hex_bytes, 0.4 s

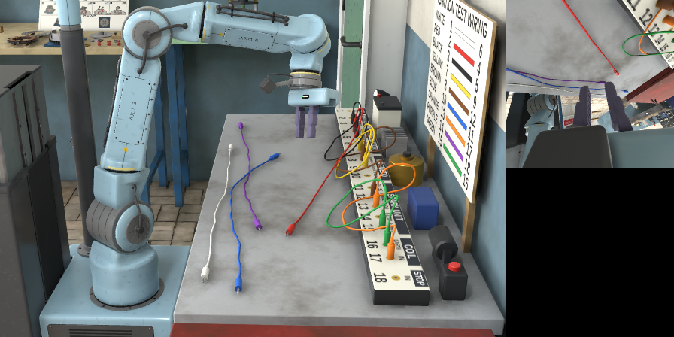R 96 463 1325, -7 92 -38, 69 -23 -69, 21. Base. Camera 597, 0 38 93, 100 1 0

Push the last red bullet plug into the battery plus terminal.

51CA209F27D6576586B6F800800800
